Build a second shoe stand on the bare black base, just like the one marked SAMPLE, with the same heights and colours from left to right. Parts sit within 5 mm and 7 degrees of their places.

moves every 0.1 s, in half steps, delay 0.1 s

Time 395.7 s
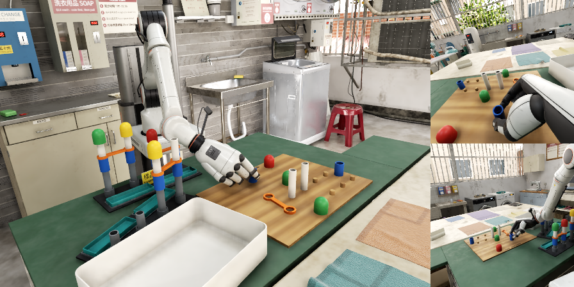C520 R523615483562569536550500414010t522544676i522588677m509564589r486561579l469560572e444494549

R499508504501500499500
R499508501
hold
Rt502524492
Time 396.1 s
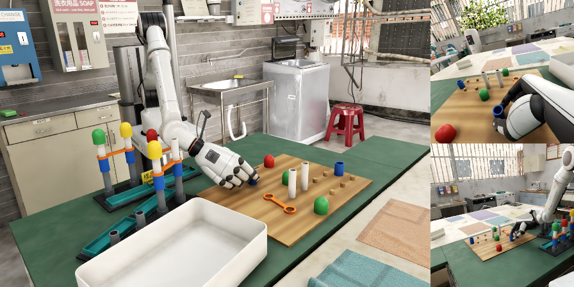C520 R523617483563568537550500414011t523544676i523588677m509564589r486561579l469560572e444495547

Ri503478493
hold
Rt501519494i502483494
Rt500506498i501494498
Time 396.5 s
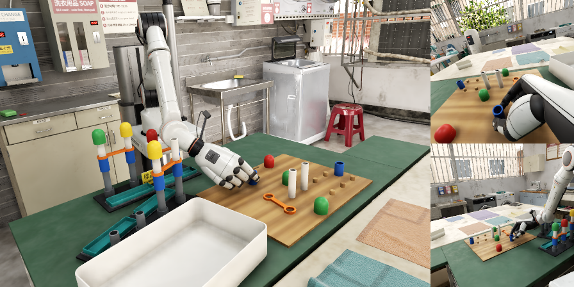C520 R523617483563568537550500414010t523544676i522589677m509564589r486561579l469560572e444495548

Rt500499500i501500500
Rt500499500i500501500
Rt500498500i500502500
Rt500498500i500502500
Rt500493500i500506500m500499502r500499502l500499502
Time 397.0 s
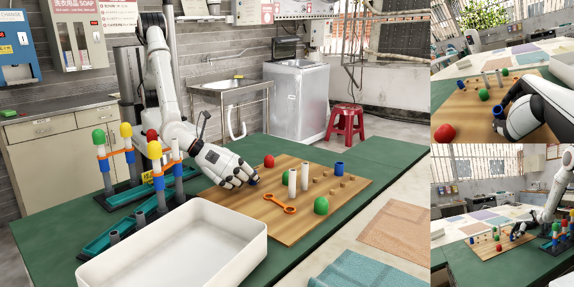C520 R523617483563568537550500414015t523541676i522591677m509564589r486561579l469560572e444495547

Rt499488500i499512500m500499508
Rm500497510r500497508l501497507
Ri499506501m500499510r500498506l501499504
Rt499498501m499500508l501498507
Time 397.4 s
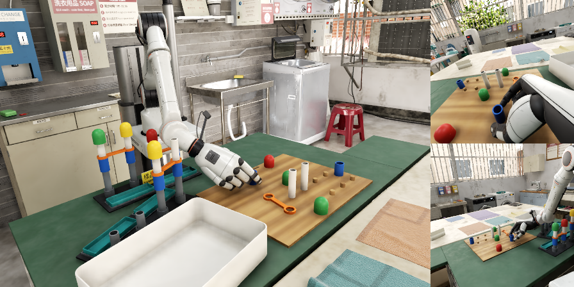C520 R523617483563568537550500414031t522530676i522603677m509561598r486558585l469557577e444495547

Ri500501500r500500503l501499506
Rt500499500l501498504
Rm500500501r500500503l501500502
Rm500500501r500500503l501500501
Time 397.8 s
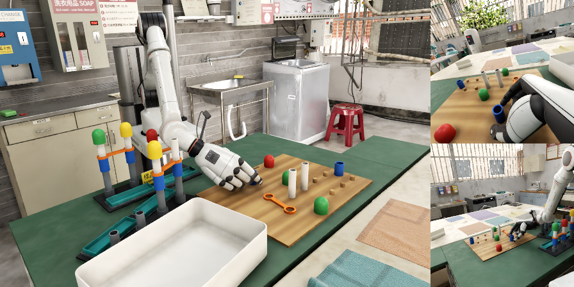C520 R523617483563568537550500414033t522528676i522604678m509562605r486558590l470555583e444495547

Rr500500503
Rr500500503
R497494500t500498500i500502500r500499502
R487478493
R474460487499500501500
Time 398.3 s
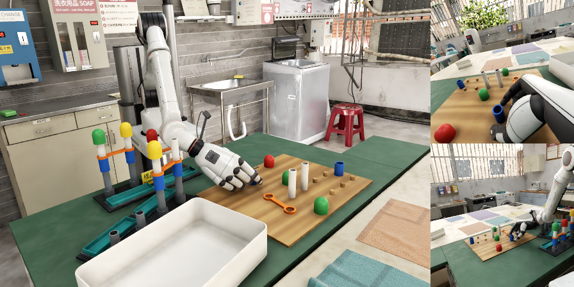C520 R522617483563568537550500414035t522527676i522606678m509562605r486557594l470555584e443494548

R474454487495500506500
R481462491491500513500
R490468496488500522500
R496470499484500529500
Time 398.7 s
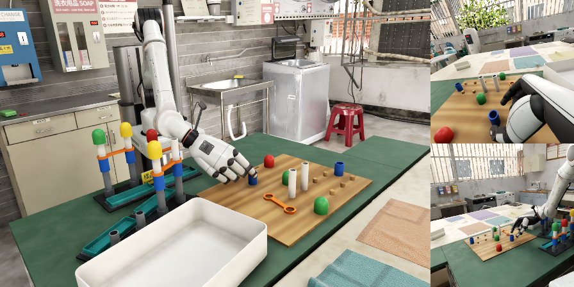C520 R517609480558574533550499413036t521526676i522607678m509562605r486557594l470555584e441488556

R496470502482500532500
R496470502480498533500
R496470502480498533500
R497472500482500532500
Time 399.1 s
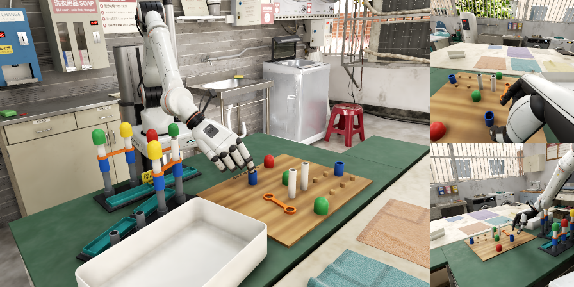C520 R515603479539589523550500414036t521526676i522607678m509562605r486557594l470555584e441483568

R497476500483500528500
R499478499484500526500
R500482500487500520500
R500486500491500513500
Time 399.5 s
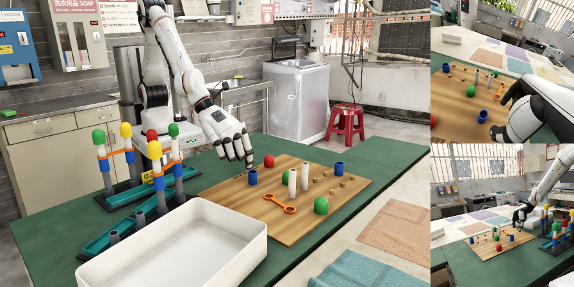C520 R514599478520597511550500413036t521526676i522607678m509562605r486557594l470555584e441480575

R499494501496498507500
hold
hold
hold
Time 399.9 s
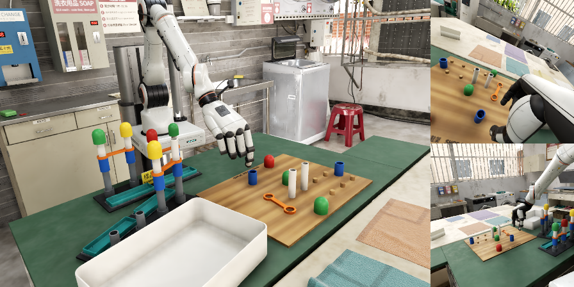C520 R514598478515598509551500414036t521526676i522607678m509562605r486557594l470555584e441480576

Rt500495501i501507502m500500506
Rt500483502i501518502m499502527
Rt500474502i504530501m498531558
Rt500467498i508530498m500577561
Rt500477497i507517498m499572537
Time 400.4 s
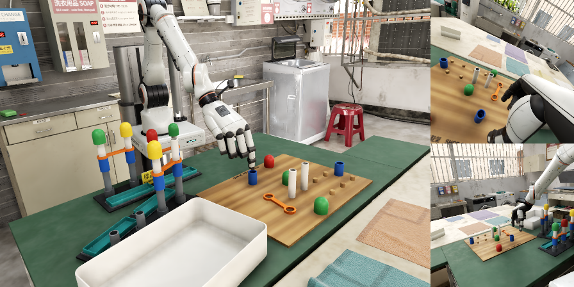C520 R514598478515598509551500414082t521503679i525634680m507579656r486557594l470555584e441480576

Rt500486497i507510498m502544509
Rm502520500
hold
R497498503499502501500t500502501i501498500m501495500
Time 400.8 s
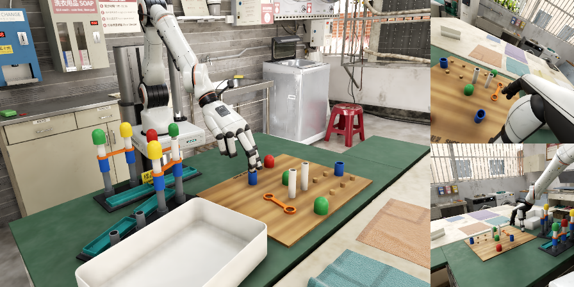C520 R514598478515598509551500414136t521484675i533647678m509646678r486557594l470555584e441480576

R505498507499506504500t500508501i500492500m500488500
R515498514496510504500t500512501i500491500m500488500
R518500513495512506500t500513501i500493499m500489500
R515502514495512506500i501492499m500488500
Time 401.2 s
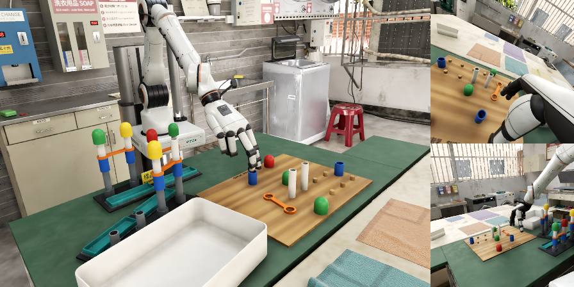C520 R516598479513599506546500411121t521493677i533636679m509634678r486557594l470555584e442480578

R516504512495512506500i500490499m500488500
R516506512495512506500t500503498i500489500m500488500
R513508509495512506500t500509499i500488500m500488500
R512512511495512506500t500511500i500487500m500488500
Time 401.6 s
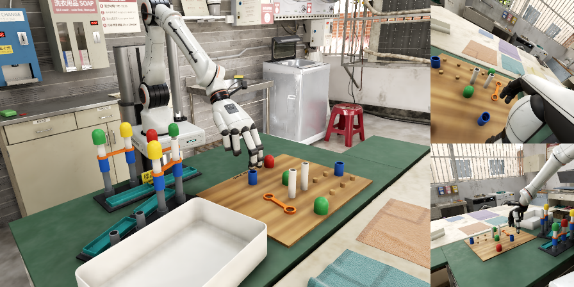C520 R519600481509600502538498407097t522502677i533623678m509618678r486557594l470555584e445480579

R512512511495512506500t500512500i500488500m500489500
R512512511495512506500t500512500i500488500m500495500
R513510509496512504500t500511500i500495500m500496500
R512510508496510504500t500511500i500496500m500498500
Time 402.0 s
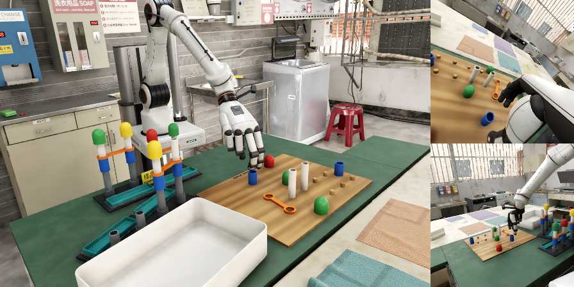C520 R522603483504600497529496404067t521518677i534607678m509606678r486557594l470555584e448481579

R509510505497506503500t500502500m500497500
R504510504499504501500t501511499i500492499m500494498r500501497l500501498
R502510504499502501500t500503500i500499500m500501500r500501500l500500501
R502510504499502501500t500507500i500498500m500499500r499500500l501500500
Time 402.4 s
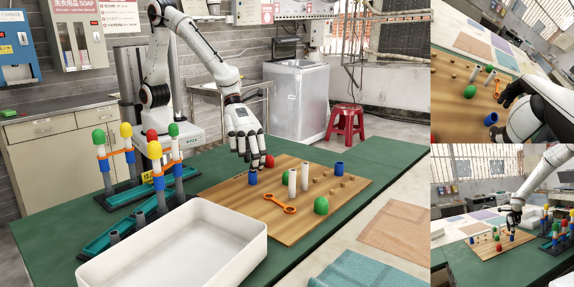C520 R523605484502600496524495403051t522529676i534601677m509601677r486557592l470556583e451481578

R502510504499502501500t499499500i500503500m500503501r500500501l500500501
R502506504i500502500
hold
hold
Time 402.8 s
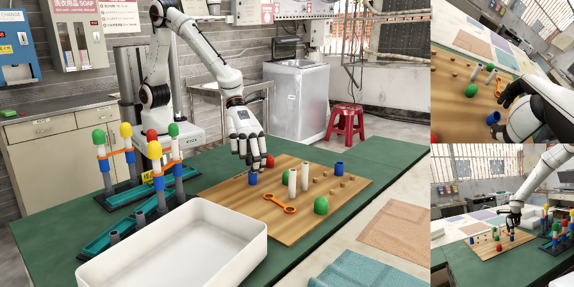C520 R524607484501600495524495403053t521529676i534604678m509604678r486557593l469556584e452482577

hold
R497514500t500505500i500495500m500495500
R497530500t500511500i500490500m500489500
R499534501t500511500i500489500m500488500
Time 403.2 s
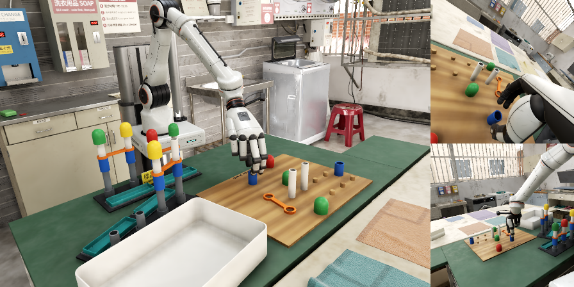C520 R524610484501600495524495403043t521534676i534599678m509598678r486557593l469556584e453483576

R499526501t500510500i500489500m500489500
Rt500508500i500496500m500495500
R497502500t500502500i500496500m500496500
Rt500502499m500497499
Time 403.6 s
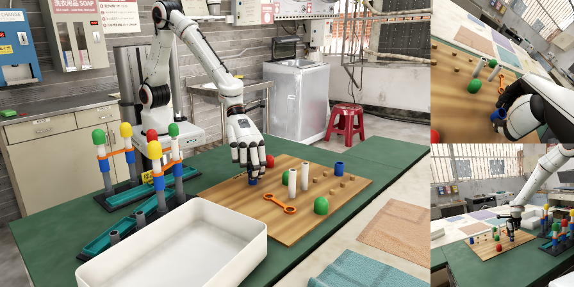C520 R524614484501600495524495403025t522543677i534589678m509589678r486557593l469556584e455484574

Rt501513496i499493498m499491496r500500497l501500497
Rt502525492i498488496m499487494r500500496l501501496
Rt502526491m499487494r500500496
Rt502525492i498488496m500486495r500500496l501501496
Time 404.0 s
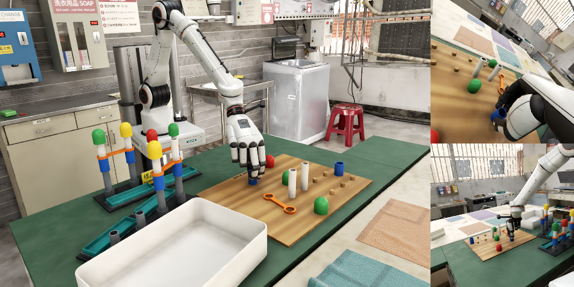C520 R524614484501600495524495403020t522546675i533586677m508587677r486557590l470557581e455484574

R499494501t501518495i499491497m500489496r500500496
R497472503t500515496i499492498m500491497r500501496l500501497
R496444502t500514496i499493498r499501496l500501497
R493416499i499494498r499501496l500501497
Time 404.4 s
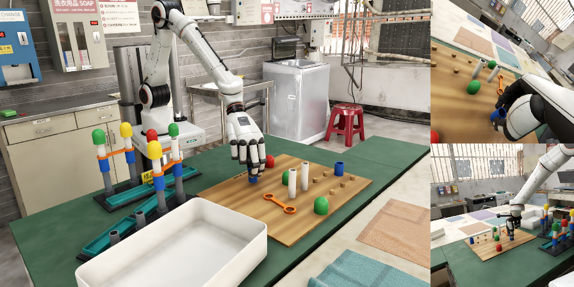C520 R524609484501600494524494403020t522545676i534586677m509587678r486558584l470558576e452482577

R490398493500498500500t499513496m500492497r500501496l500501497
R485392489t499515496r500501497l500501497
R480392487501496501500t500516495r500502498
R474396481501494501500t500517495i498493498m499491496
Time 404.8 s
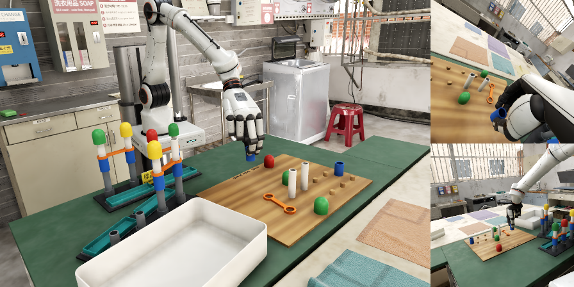C520 R521586482501600494525494403020t522545676i534586677m509587678r486559580l469559573e443478585

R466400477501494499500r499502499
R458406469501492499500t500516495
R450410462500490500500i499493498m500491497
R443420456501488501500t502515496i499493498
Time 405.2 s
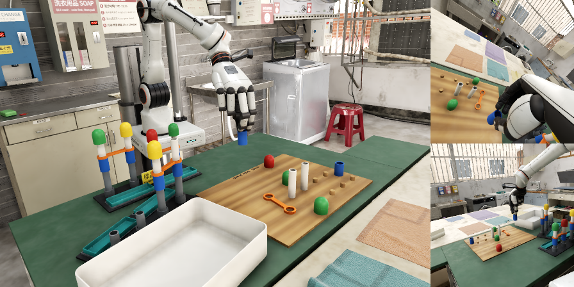C520 R513566476502600495531494405000t522558672i532580675m508579674r485561580l469559572e436476589

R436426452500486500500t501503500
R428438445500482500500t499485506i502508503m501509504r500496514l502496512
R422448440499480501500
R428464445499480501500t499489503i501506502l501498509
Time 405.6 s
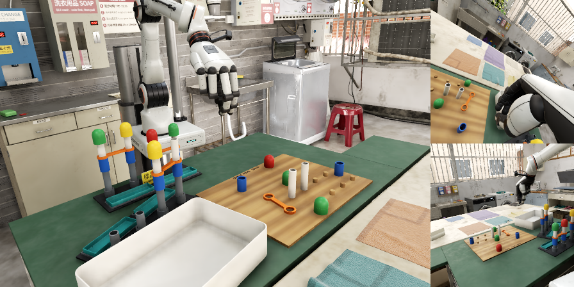C520 R498552464503600496543495410015t521549676i534585678m509586678r486557591l470555582e434476588

R458482469500488500500l500500502
hold
hold
R510520509500494500500t500498500i500502500m500502500
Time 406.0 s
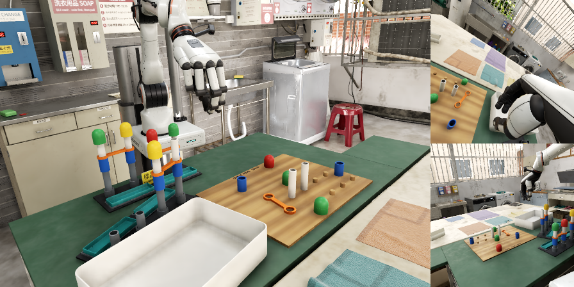C520 R493550460503600496548495412019t521547676i534587678m509587678r486557593l470555584e434477586

R521544516500490500500t500492501i500508500m500507500
R529570521500484500500t500487501i500513500m500512500
R534582523499480499500t500485500i500515500m500515500
R531588523499478499500
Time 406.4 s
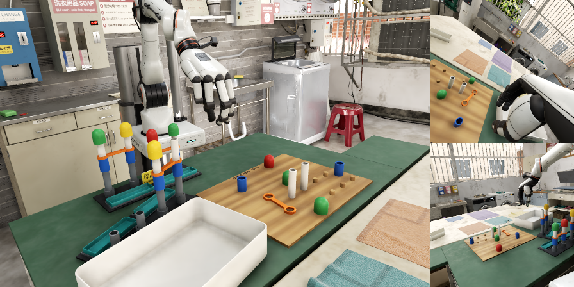C520 R499564464504600497558495419045t521534677i534600678m509600678r486557593l470555584e435477584

R531590523500476500500
R531590523500474500500i500501500
R532592524499474499500
R531588523499476499500
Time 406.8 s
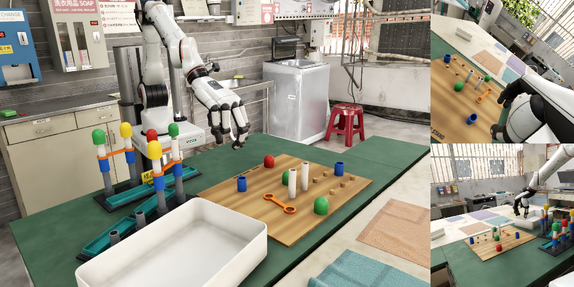C520 R507584469503600497572495431055t521529677i534605678m509605678r486557593l470555584e438479577

R529588521499480499500
R528582520500484497500
R522570515500488497500
R513554512499492499500
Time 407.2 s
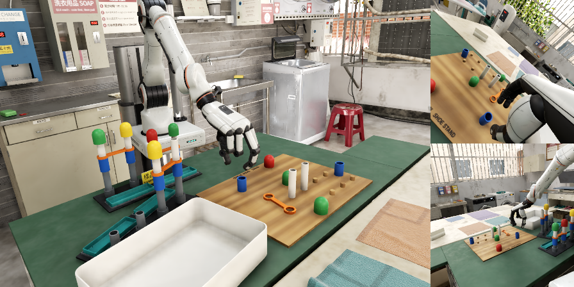C520 R513601472504600497581495441055t521529677i534605678m509605678r486557593l470555584e443483569

R507540510499496499500
R503518506
R501506501
hold
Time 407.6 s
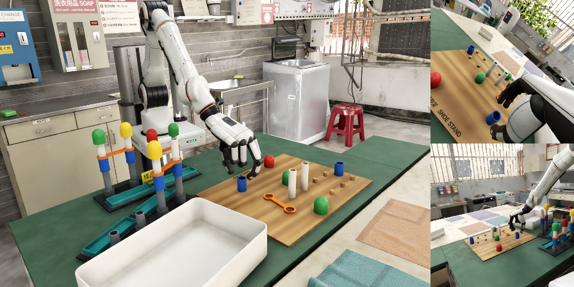C520 R514607473504600497582495443055t521529677i534605678m509605678r486557593l470555584e444484566

R499498501
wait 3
R499496501
hold
hold
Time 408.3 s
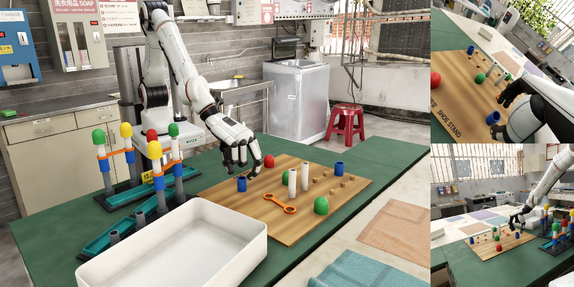C520 R514607473505600497582494443055t521529677i534605678m509605678r486557593l470555584e444484566

hold
R497516503t500506500i500494500m500494500
R497532503501498499500t500511500i500489500m500488500
R497534503t500512500i500488500m500487500
R499526501500500500500t500511500i500488500m500488500
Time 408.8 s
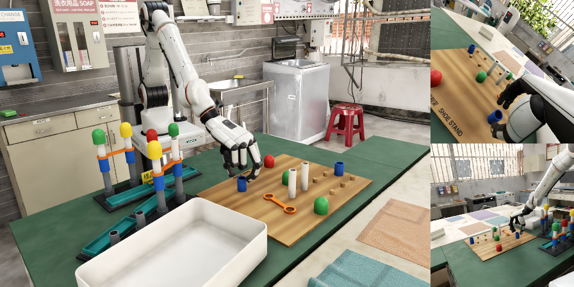C520 R514611474505600498582494443038t521537677i534596678m509596678r486557593l470555584e445486564

R497514503t500503500i500494500m500494500
Rt500503500i500496500m500497500
Rt500504499i500497499m500497499
Rt501513496i499493498m499493497r500501496l500501497
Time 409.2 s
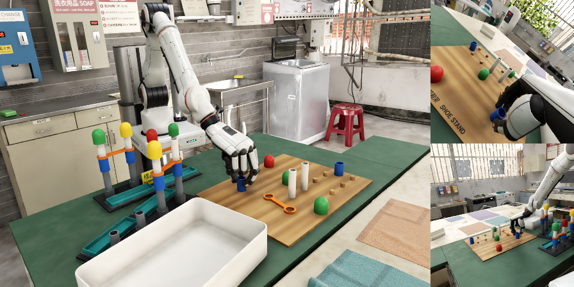C520 R514614474505600497582495443024t521543677i534588678m509588679r486557593l470555584e446486563

R500498500t501515495i499493497m499492496r500500496l501501496
Rt501512496i499494498m500494497r500500496
Rt501512497i499493498m500493498r500500496l501501496
R499494501t501513497r500501496
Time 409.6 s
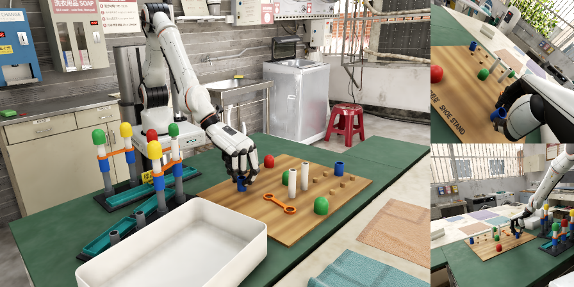C520 R514614474505600497582495443020t522545676i534586677m509587677r486557589l470556580e446486563

R497472503t501514496i499492498m500492497r500501496l500501497
R496444502t501514496i499493498r500501496l500501497
R496418499r500501496l500501497
R493404496
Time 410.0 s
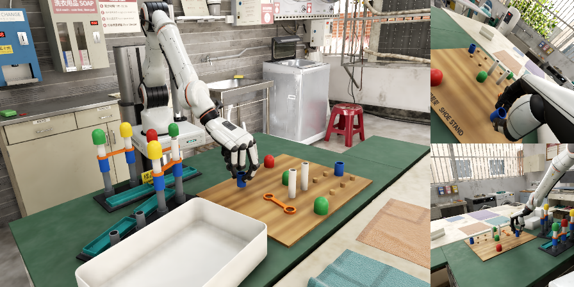C520 R514606474505600497582494443020t522544676i534586678m509586678r486558584l469558576e443483568

R487396493t501513497m499493498r500501497l500501497
R483394489t500512497i498494499m499494498r500502498
R477396484t500511497i499495499
R471400481t500510498m500495498r499502499
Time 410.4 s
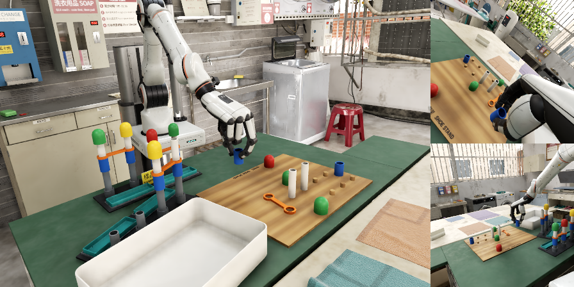C520 R511584472505600497582494443020t521544676i534586678m509586678r486560580l469559572e439480576

R461402475t500509498i499496498
R453406468t500507498m500496498
R446416461t500506498i499498499
R439428454m500497499
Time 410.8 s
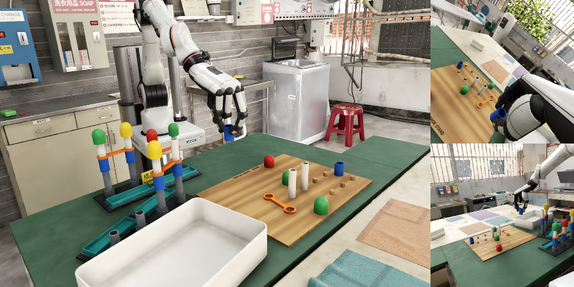C520 R503564466505600497582494443021t521543676i533586677m509586678r485561580l469559572e435479578

R431440448t501510498i500496500m500496499
R424448444t501514497i499494499m500494498
R418462441t501514496
R420474440500502500500t501511497i499495498
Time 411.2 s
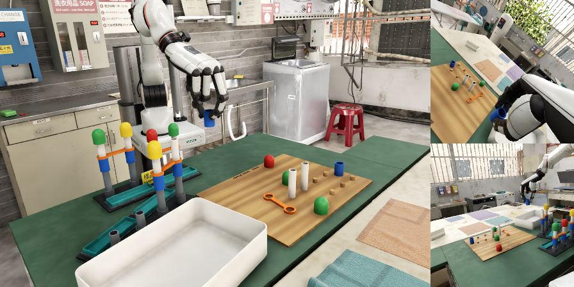C520 R488552454505600497582494443021t521544676i534586678m509587678r485561580l469559572e433481571

R417486437t500508498i499496498m500495498
R415494439t500506499m500496499
R415506439i499497499m500496498
R418516438t500507498
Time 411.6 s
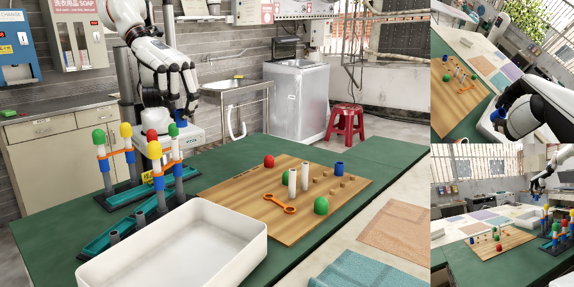C520 R469549441506600497582494443021t521543677i533586678m509586678r485561580l469559572e429486559

R421534441
R427548446
R440566456500502500500t500509498i500496499
R450580462t501511497i500495499m499495498
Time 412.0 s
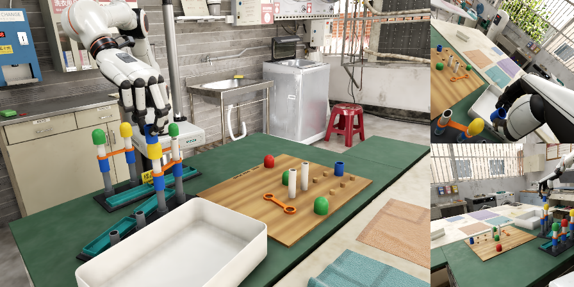C520 R453558428506600498582494442021t521544676i533586678m509586678r485561580l469559572e424494547

R463592472t501512497
R474594481m500494498
R484588491t500510497
R490580496
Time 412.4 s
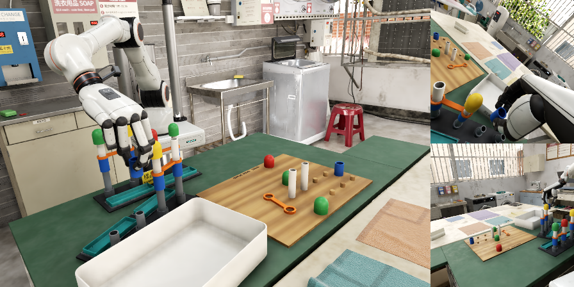C520 R446578422506600499581494442021t521544676i534586678m509587678r485561580l469559572e422500540

R496562499t500509498m500495498
R499544501t500508498i499496499
R500522503499500501500
hold
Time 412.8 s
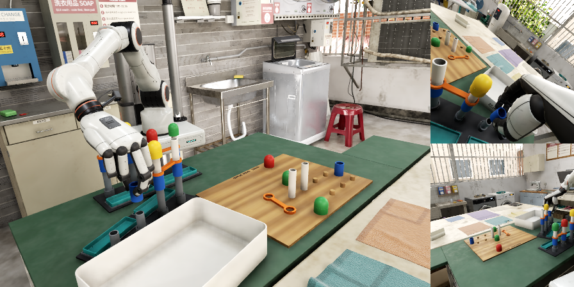C520 R444591422506600498581494442021t521544676i534586678m509587678r485561580l469559572e421502538

R503496503
hold
Rt501508498
Rm499496498
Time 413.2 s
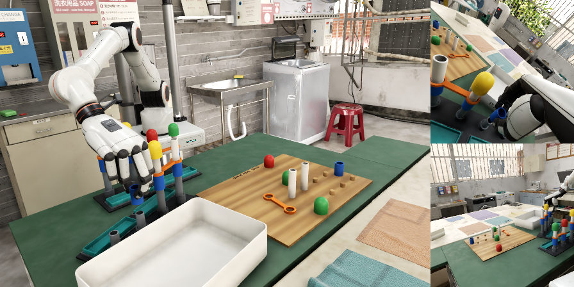C520 R445591422505600498581494442021t521544676i534586678m509587678r485561580l469559572e421502538

hold
R501498501
hold
Rt500510498m500496499
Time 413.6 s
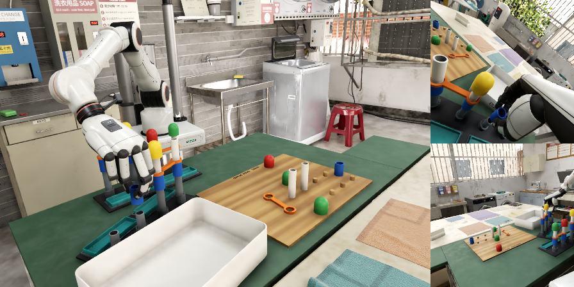C520 R445591422505600498581494442021t522544676i534586678m508586678r485561580l469559572e422502538

hold
hold
R500516503503500497500t501508498
R500532500507500495500t501506498
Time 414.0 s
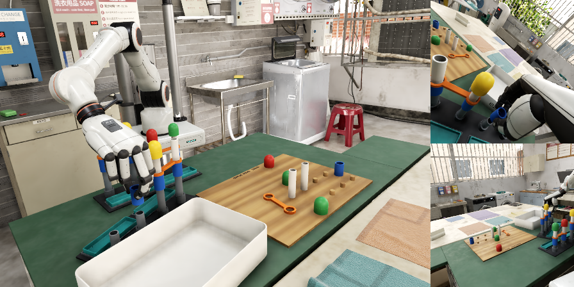C520 R445591422506600498581494442021t521544676i534586678m509587678r485561580l469559572e421502537

R499536499t500505499i499497499m500496499
R500524500503500497500m500497499l501500501
R501518501r500500501
R500520500
